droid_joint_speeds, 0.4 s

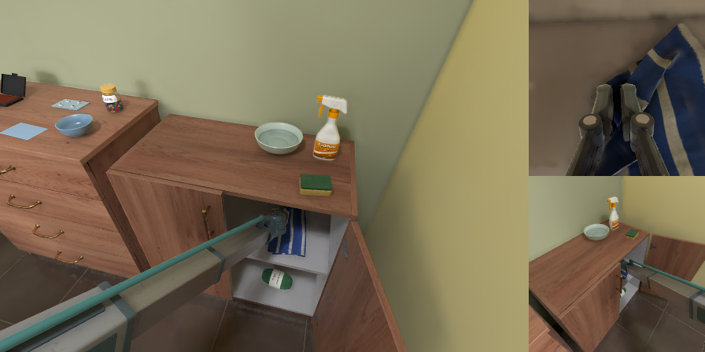R joints 24 64 222 219 61 -22 107, 977 -332 472, 82 -1 -57, -1 -100 0, 7. Torso joints 506. Base. Camera 180 -399 1360, 74 14 -65, 22 -98 3

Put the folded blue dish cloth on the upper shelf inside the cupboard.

[0.00, 0.01, -0.002, -0.002, -0.08, -0.01, 0.07, 0.80, 0.000, 0.000, 0.000, 0.000]
